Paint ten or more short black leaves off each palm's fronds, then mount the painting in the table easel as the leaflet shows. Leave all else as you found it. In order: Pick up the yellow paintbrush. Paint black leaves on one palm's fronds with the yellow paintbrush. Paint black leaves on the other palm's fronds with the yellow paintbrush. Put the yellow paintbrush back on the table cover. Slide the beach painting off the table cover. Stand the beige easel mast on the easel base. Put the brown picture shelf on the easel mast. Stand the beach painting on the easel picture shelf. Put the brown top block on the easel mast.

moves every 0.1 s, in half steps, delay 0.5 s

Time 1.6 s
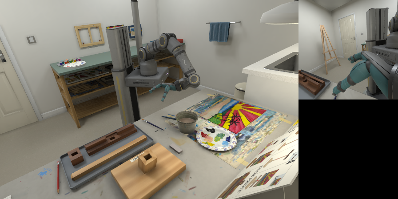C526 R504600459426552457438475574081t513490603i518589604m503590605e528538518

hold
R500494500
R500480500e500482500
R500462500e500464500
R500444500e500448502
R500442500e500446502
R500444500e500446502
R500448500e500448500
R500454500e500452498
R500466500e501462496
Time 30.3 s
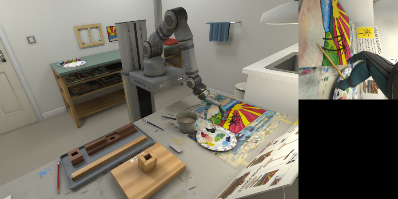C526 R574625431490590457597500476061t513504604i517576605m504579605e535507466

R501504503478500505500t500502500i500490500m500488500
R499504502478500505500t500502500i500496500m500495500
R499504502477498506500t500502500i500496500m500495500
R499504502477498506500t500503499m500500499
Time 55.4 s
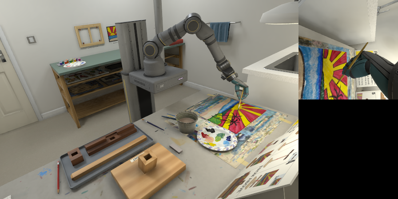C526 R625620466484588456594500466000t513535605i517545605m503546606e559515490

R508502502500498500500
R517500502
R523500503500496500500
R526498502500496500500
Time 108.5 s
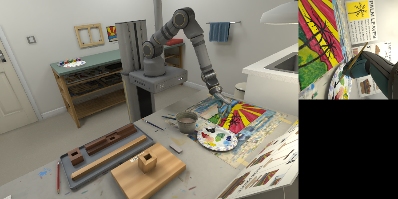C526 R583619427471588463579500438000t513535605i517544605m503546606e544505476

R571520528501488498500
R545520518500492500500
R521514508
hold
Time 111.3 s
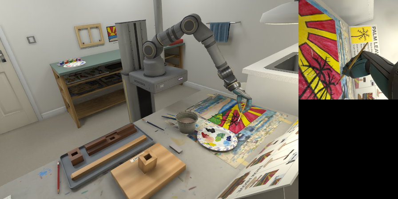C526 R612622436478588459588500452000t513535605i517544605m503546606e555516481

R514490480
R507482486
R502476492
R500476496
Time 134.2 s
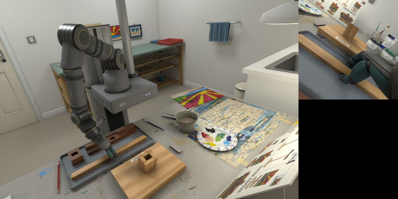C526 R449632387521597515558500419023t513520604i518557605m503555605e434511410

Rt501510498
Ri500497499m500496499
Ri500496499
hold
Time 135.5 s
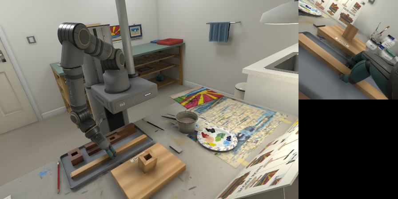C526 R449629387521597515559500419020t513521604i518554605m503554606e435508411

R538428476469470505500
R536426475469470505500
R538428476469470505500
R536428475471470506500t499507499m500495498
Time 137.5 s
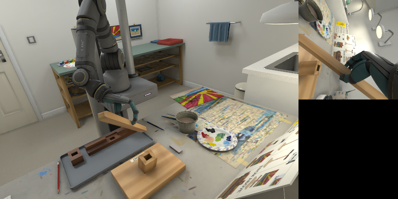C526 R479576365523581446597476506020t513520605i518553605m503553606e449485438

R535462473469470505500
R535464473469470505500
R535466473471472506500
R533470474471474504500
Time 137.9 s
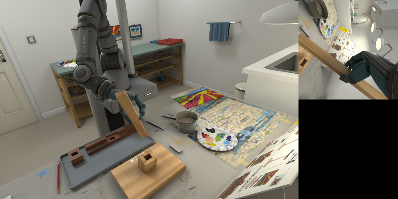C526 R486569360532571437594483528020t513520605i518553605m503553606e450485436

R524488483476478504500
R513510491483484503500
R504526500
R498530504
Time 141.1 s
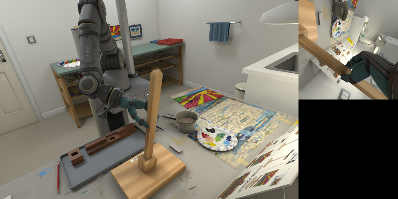C526 R496572354550549429581502559018t511523604i517553605m504553605e450491426

R495534506
R495532506
R495532506
R495532506t508537482
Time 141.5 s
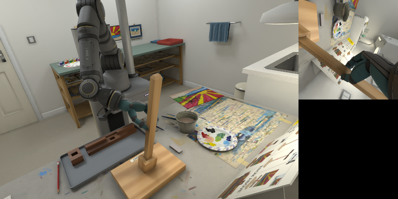C526 R495576355550549429581502559018t510523604i516553605m505553605e449492424

R496530505
R496528505
hold
R497512501
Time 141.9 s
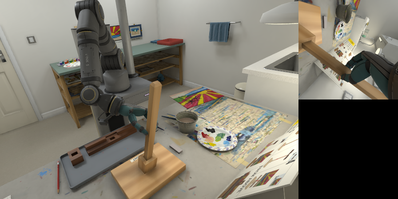C526 R494581356550549429581502559018t510523604i516553605m505553605e448494422

Rt510537481
hold
hold
R500502500t505520494i501488496m499492497
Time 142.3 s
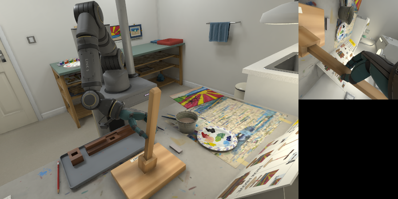C526 R494585357551548429581502559018t510523604i516553605m505553605e448496420

R501496498t499500500i500499500m500499500
Rt500499500i500501500m500501500
Rt500499500i499502500m501502500
Rt500499500i500502500m500502500
R500496500t500498500i500503500m500503500
R494492508t501493499i500509500m500508499
R486486520t502489499i501514500m500512499
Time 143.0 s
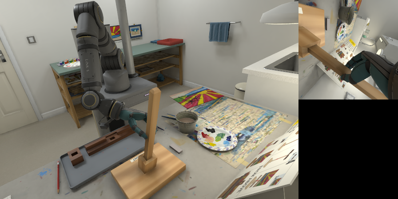C526 R494585357550549429581502559020t510521605i516553605m504554606e448495420

R475478533t502486500i501518500m499513500
R469476541504502500500t502487500i502516500m499515500
R463480544512506499500i501509500m499511500
R461492543520510496500
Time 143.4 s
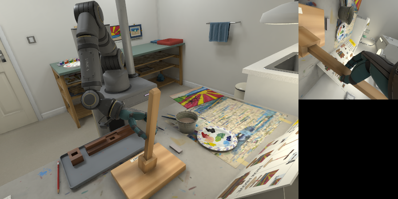C526 R494584357550549429581502559027t510518605i516558605m505558606e448495421

R459506538527516495500
R462516533532520493500
R464522529536522495500
R462524528538522494500
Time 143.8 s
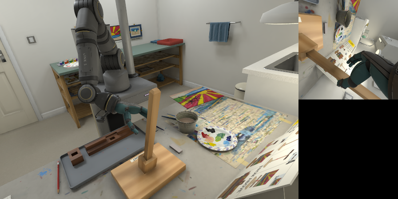C526 R488580364549551429582501557060t512503604i517576605m504574605e447490427

R462524528538524494500
R462524528538524494500
R465524527537522493500
R463526526537522493500
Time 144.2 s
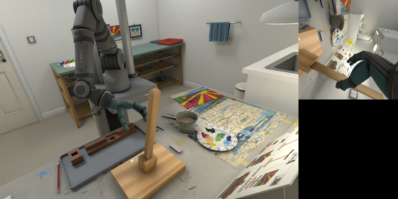C526 R481582371543562434588488547063t512502604i517577605m504577605e446489430

R463526526537522493500
R462526528538524494500
R462526528538524496500
R463526526538524496500
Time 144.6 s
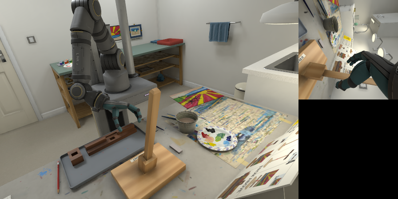C526 R474587377537574445593475529063t512502604i517577605m504577605e444489430

R465526527536522495500
R466526528537522493500
R466526528537522493500
R468526529538524494500
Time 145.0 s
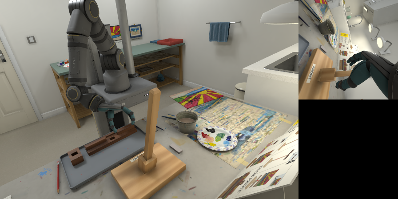C526 R467592382533584458594467508063t512502604i517577605m504577605e442490428

R468526529538522494500
R470526530538522494500
R470526530537522493500
R472526531536524495500
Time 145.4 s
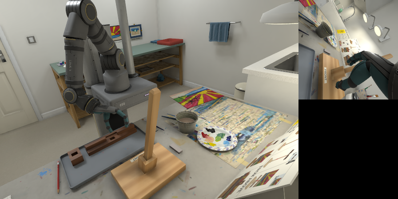C526 R461597388532591473592464487063t512502604i517577605m504577605e439492426

R474526532538524496500
R474528532538524494500
R472528531538522494500
R472528531537522493500
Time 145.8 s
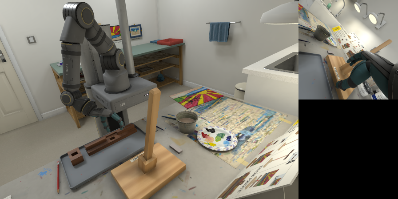C526 R455602394533594491588466466063t512502604i517577605m504577605e437495424

R474528532536522495500
R474528532537524493500e476524486
R472528531538524494500
R472528531538522494500
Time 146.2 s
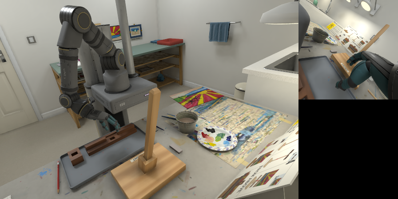C526 R450607400537593508580473446063t512502604i517577605m504577605e434498421

R474526530536520495500
R477524529531520495500
R482520523524516496500
R487514514516510499500
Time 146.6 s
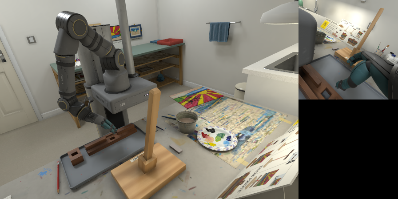C526 R445612407543588523570484430063t512502604i517577605m504577605e430503418

R493508505509504500500
hold
R502500501
hold
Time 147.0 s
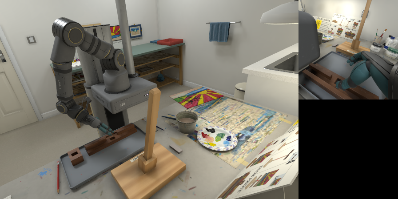C526 R441616412549580534560497420063t512502604i517577605m504577605e427508415

hold
R500510500
R501520498
R501536498500502500500
R501542498
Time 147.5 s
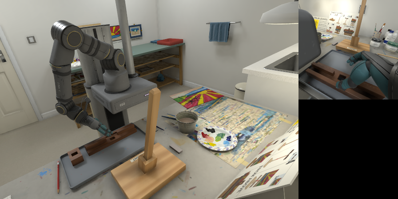C526 R440617413550579536559500419063t512502604i517577605m504577605e426509414

R500546500
R500540500
R501536498
R501530498
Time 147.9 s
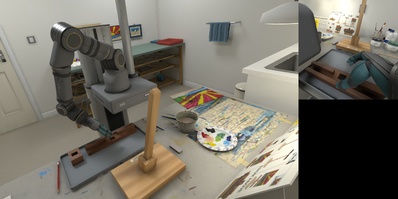C526 R440620413550579536559500419063t512502604i517577605m504577605e425512413

R500524500
R500520500
hold
R503506499
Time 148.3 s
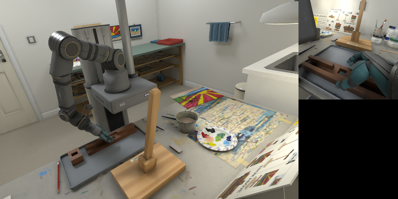C526 R440628413550579536558500419063t512502604i517577605m503577605e422519410

hold
hold
hold
Rt500507500i500495500m499495501
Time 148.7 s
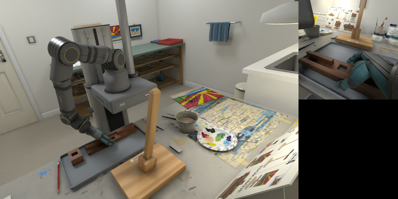C526 R440632413550579536558500419063t512502604i517577605m504577605e421522409

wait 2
Rt501500500i500495500m499495500
Ri501500500m499495500
Rt500499500
Ri500501500m499495500
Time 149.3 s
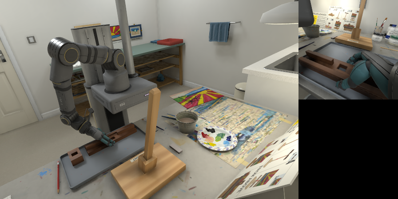C526 R440632413551579535558499419057t512505604i517573605m504575605e421522409

hold
Rm499495500
hold
Rt500503500i500499500m499500500
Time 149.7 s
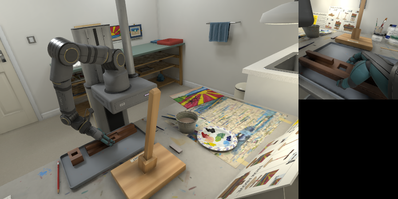C526 R440632413551579535558499419055t513505604i518573605m504573605e421522409

Rt501510500i500494500m499498500
Rt501517499i500490500m499495500
Rt501521498i500487499m499492499
Rt501519498
Rt501520498i500486499m499491499
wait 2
R500488500
R502474496
R506460492
R511452486
R522446468
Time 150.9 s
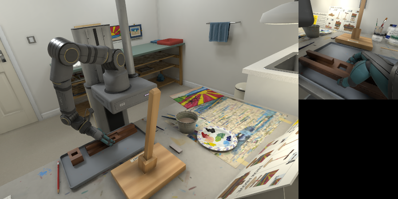C526 R440632413550579535558499419051t513508605i518571605m504572605e421522409

R534444452
R547440434
R556438425
R559430424502500501500
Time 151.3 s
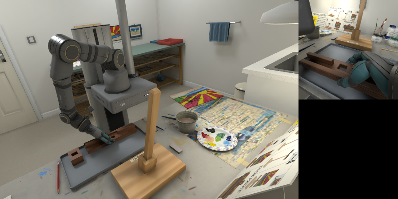C526 R441628412550579535558500419051t512508605i518571605m503571605e424517410

R556422429504500502500
R549410439505500503500
R546402447507500503500
R543398452507500503500
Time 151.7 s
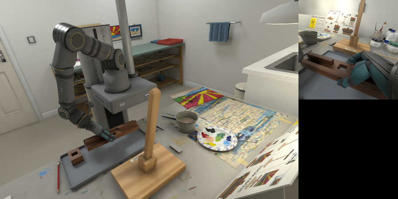C526 R447617404550579536558500419051t512508605i518571605m503571605e433507413

R542398454508500502500
R541396456508500502500
R540396455507500503500
R541396456507500503500
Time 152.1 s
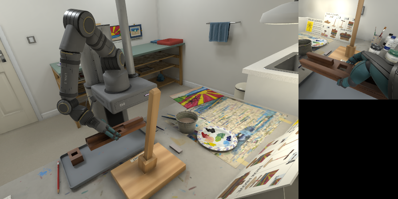C526 R457603391548579538558503419051t512508605i518571605m503571605e443496420

R542396454507502503500
R542396454509502504500
R542396454509500504500
R540398455507500503500
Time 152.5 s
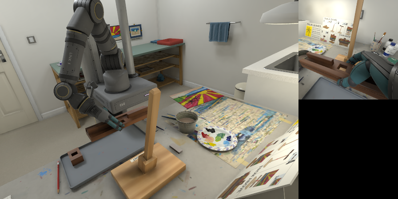C526 R464585383547578542558508419051t512508605i518571605m503571605e449488431

R541398456508500502500
R541396456508500502500
R542396454509500504500
R541398453507502503500
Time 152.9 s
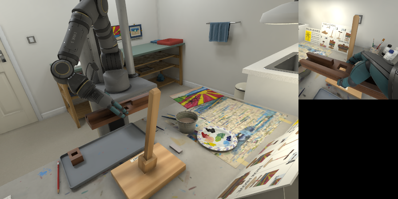C526 R472566375544577545558514419051t512508605i518571605m503571605e452485437

R543402452507502503500
R545416448505500503500
R547436445505500503500
R547464440e509536440
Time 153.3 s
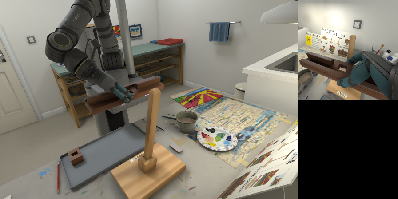C526 R479547368542576549558519421051t512508605i518571605m503571605e454485437

R545486439503502499500
R544504441
R541516442t502520497i499487498m501492499
R536518453500500500500
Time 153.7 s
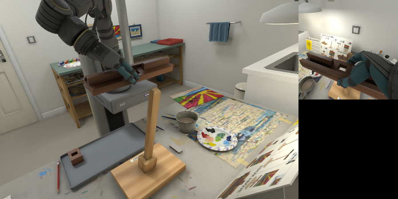C526 R487531359540575552557524421051t512508605i518571605m503571605e457488431

R526516464
R514508480
hold
hold
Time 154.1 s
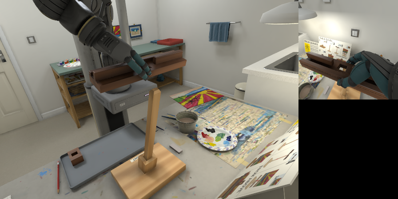C526 R495529348540574553556526422051t512508605i518571605m503571605e459496420

hold
hold
R500498500
hold
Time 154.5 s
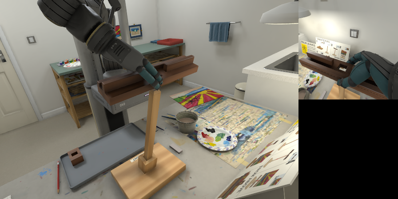C526 R499531342540574554556526422051t512508605i517571605m504571605e460502414

hold
hold
R498506504
R497516507499500497500
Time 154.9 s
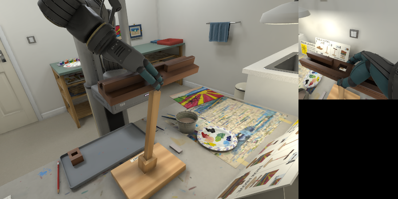C526 R499531342540575553556526422051t512508604i517571605m504571605e460502414

R497524510
R497526510499502497500
R497526507
R495526506
R495524506
R495524506
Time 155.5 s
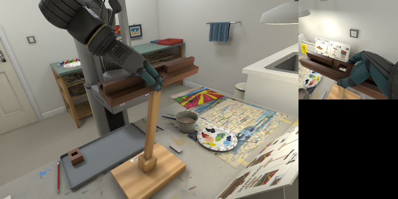C526 R499533343541574553556525421051t512508604i517571605m504571605e460500416

R495524506
R495526506
R494538508
R490552511
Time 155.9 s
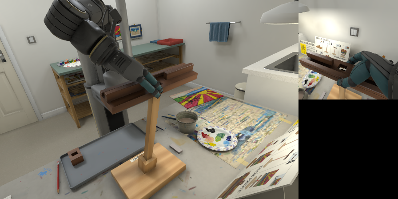C526 R498538344542574553556525421051t512508604i517571605m504571605e460498418

R489568514
R486574515
R487578518
R485578517
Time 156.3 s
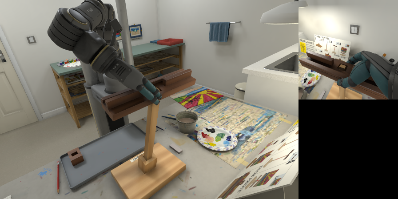C526 R498543346542574553556525421051t512508604i517571605m504571605e460497419

R487580518e491506491
R486580515
R487578518
R485578517
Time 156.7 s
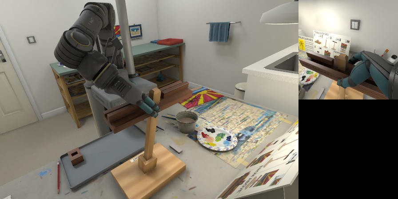C526 R496555348542574553556525421051t512508604i517571605m504571605e460497419

R487578518
R488580516
R487580518
R485578517
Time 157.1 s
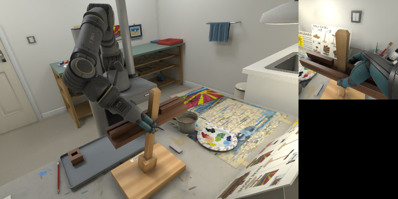C526 R493570351542574553556525421051t512508604i517571605m504571605e458498417

R485578517
R488578516
R489570514
R489560513e487526480
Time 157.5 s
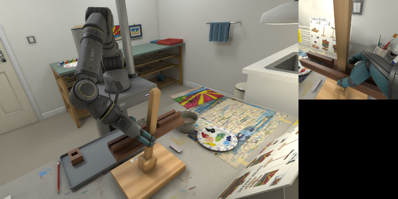C526 R491584354542574553556525421051t512508604i517571605m504571605e458502414

R493544510
R494532508
R495522506
R496518505
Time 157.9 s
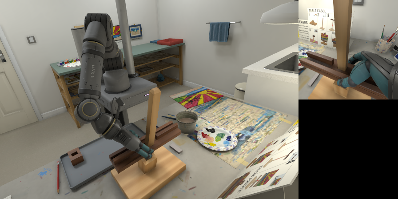C526 R489599357542574553556525421051t512508604i517571605m504571605e457507409

R498510504
R499504502
hold
hold
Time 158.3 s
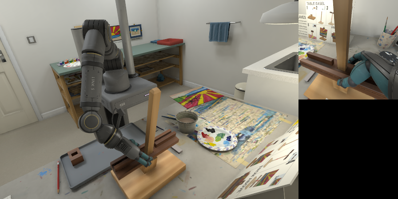C526 R487607359542574553556525421051t512508604i517571605m504571605e455511407

R500500500t501510499i500494500m500496500
Rt499500500i500499500m500499500
Rt500499500i500501500m500501500
Rt500499500i500502500m500502500
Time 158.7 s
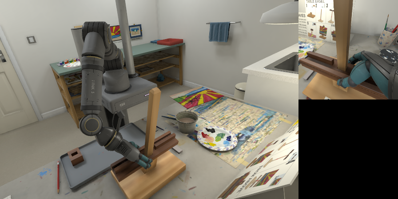C526 R487609360542574553556525421051t512508604i517571605m504571605e455511407

Rt500499500i500502500m500502500
Rt500498500i500503500m500503500
Rt500492500i500507500m500508500
Rt500493500i500506500m500506500
Rt500495500
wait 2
